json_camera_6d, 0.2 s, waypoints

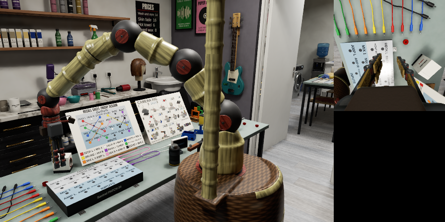R -473 213 1056, 0 96 27, -69 -19 70, 46. Base. Camera 629, -1 -96 -27
{"arm": {"position": [-0.473, 0.213, 1.056], "rotation": [-0.728, 0.188, -0.659, -0.686, -0.193, 0.702], "gripper": 0.046}, "base": [0.000, 0.000, 0.000]}

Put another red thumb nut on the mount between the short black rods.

{"arm": {"position": [-0.490, 0.225, 1.066], "rotation": [-0.727, 0.190, -0.660, -0.687, -0.193, 0.701], "gripper": 0.046}, "base": [0.000, 0.000, 0.000]}
